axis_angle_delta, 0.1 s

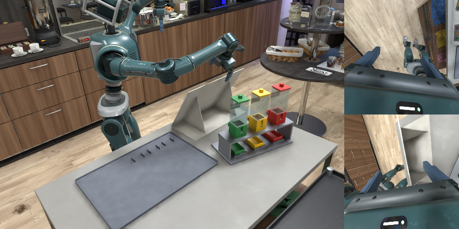R 561 -230 315, -8 54 -84, 51 -70 -50, 110. L 300 291 430, 0 0 -100, 0 -100 0, 110. Base. Camera 269 -1509 831, 3 86 -50, 100 -7 -6

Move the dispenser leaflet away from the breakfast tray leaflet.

done
